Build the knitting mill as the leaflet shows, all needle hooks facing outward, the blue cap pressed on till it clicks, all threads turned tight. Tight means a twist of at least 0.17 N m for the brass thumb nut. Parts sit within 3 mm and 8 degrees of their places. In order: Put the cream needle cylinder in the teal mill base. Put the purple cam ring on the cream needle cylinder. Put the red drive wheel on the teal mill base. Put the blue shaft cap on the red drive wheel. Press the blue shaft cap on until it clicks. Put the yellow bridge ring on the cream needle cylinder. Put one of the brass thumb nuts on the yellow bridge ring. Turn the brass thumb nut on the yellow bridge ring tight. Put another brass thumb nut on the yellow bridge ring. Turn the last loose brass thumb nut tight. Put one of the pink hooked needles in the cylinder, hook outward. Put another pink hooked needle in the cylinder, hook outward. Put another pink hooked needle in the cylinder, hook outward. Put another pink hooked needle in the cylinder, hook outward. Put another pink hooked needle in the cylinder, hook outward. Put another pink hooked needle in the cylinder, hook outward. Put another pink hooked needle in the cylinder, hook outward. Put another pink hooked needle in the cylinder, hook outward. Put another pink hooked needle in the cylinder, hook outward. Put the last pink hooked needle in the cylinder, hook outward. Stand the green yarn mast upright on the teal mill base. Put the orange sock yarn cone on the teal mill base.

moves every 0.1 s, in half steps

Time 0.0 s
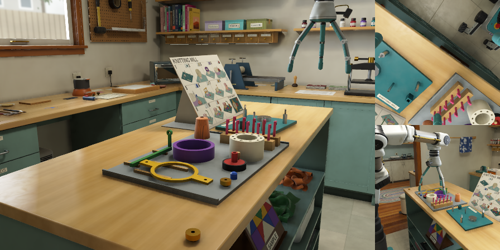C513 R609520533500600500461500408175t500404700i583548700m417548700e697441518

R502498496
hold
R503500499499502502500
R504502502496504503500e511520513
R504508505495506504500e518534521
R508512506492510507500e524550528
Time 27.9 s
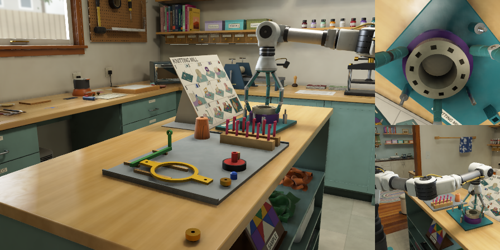C513 R578560586500600499467499406102t500445700i550529699m449529699e662498554

R469414407502428501500t500507500i492495500m509495500e481476501
R459436375500408500500t500512499i488493500m513493500e482480500
R454464359500396500500i486492499m514492499
R453482356500388500500t500513499i486492499m514492499
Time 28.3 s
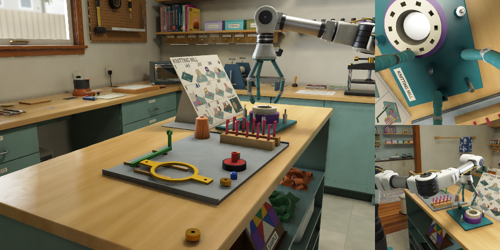C513 R572550567500600500517500401077t500455699i539523699m461523699e659495554

R455492362500386500500t500501500i499500500m501499500
R457496367500384500500t500498501i501501501
R458498372500384500500i503502501m496502501
R461498376498384499500e454494498
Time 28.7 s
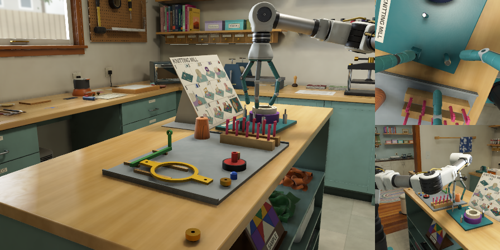C513 R564550546500600500574500432076t500455700i539522700m462522699e652494554

R461496380498384499500e450490496
R462496383498386499500e446486495
R462496383499384502500e443492493
R463498384499384502500
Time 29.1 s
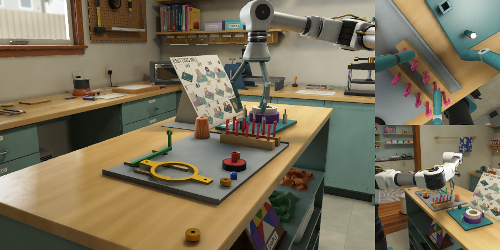C513 R557550527500600500600500492076t500455700i538522700m462522700e642492553

R463498384499384502500
R463498384500384500500
R462498383500386500500
R462498383500384500500e418492475
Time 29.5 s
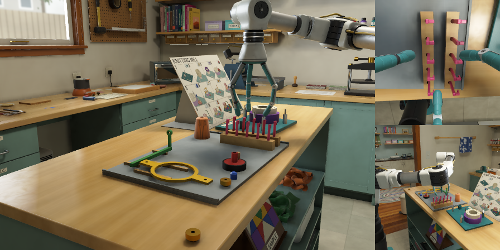C513 R551550509500600500584500554076t500455700i538522700m462522700e629491551

R461498380498384499500
R460496378498384499500
R457498370500384500500
R456498364499386502500
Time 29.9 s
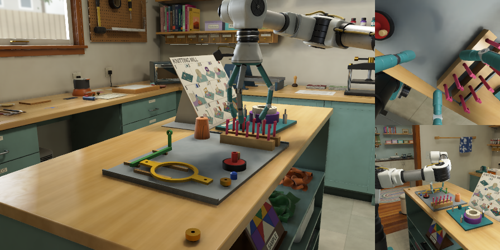C513 R544550489501600500533500594076t500455700i538522700m462522700e614490545

R453504356499386502500
R452514353500390500500e392502430
R456536364500402500500
R463554384500418500500
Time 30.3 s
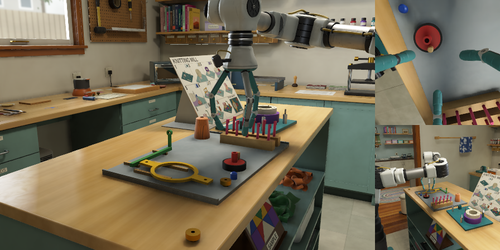C513 R536553466501600501474499596076t500455700i538522700m462522700e595490533

R477560423497442501500
R490554459497464501500
R496534487
hold
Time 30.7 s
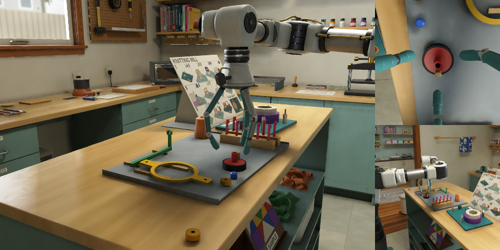C513 R533561459501600500454500589076t500455700i538522700m462522700e588495528

R501504498
hold
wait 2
R502518496
R501538498502498501500
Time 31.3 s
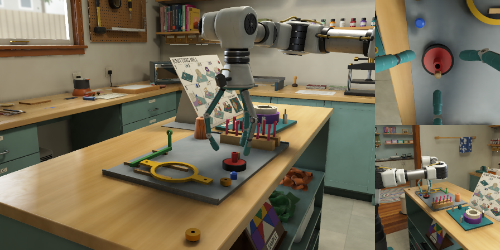C513 R533562459500600500454500589076t500455700i538522700m462522700e588495528

R501556498
R501558498
R502542496500500500500
hold
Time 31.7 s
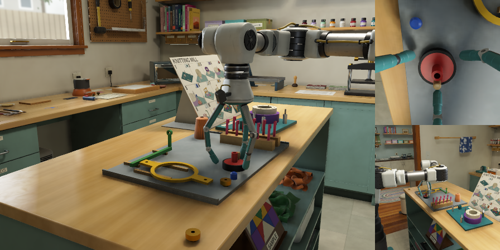C513 R533571459500600500453500588076t500455700i538522700m462522700e588500529

hold
Rt500503500i498498500m503499500
Rt500505500i496497500m504497500
Rt500505500i496497500m504497500
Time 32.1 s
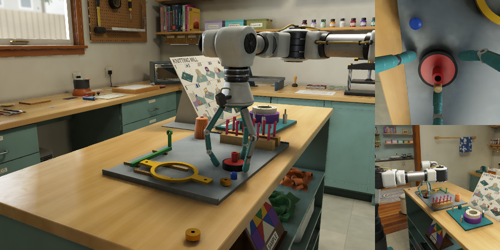C513 R534572459500600500453500588071t500458700i537521700m464521700e588500529

Rt500505500i495498500m504497500
Rt500505500i495498500m505498500
Rt500505500i495498500m505498500
Rt500505500i495497500m505498500
